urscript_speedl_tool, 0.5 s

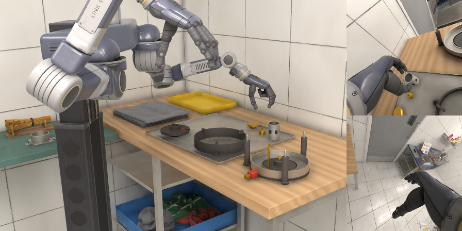R 20 156 937, 0 100 0, 97 0 -24, 96, tips 15 -12 123, 21 106 124, 4 106 125, -13 107 122, -28 104 102. L 352 492 1771, 14 99 -6, -95 15 27, 39, tips 15 -19 125, 23 -74 125, 6 -74 125, -10 -40 66, -21 -39 59. Base. Camera 647, -1 28 96, 100 4 0

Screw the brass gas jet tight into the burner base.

speedl(in_tool([0.001, 0.000, 0.000, 0.00, 0.00, 0.00]), a=5) # right
rq_move(0) # right
set_thumb([0.000, 0.000, 0.000]) # right
set_index([0.000, 0.000, 0.000]) # right
set_middle([0.000, 0.000, 0.000]) # right
set_ring([0.000, 0.000, 0.000]) # right
set_little([0.000, 0.000, 0.000]) # right
speedl(in_tool([-0.132, 0.015, 0.097, -0.26, -0.06, -0.43]), a=5) # left
rq_move(150) # left
set_thumb([0.000, 0.000, 0.000]) # left
set_index([0.000, 0.000, 0.000]) # left
set_middle([0.000, 0.000, 0.000]) # left
set_ring([0.000, 0.000, 0.000]) # left
set_little([0.000, 0.000, 0.000]) # left
set_base([0.000, 0.000, 0.000])
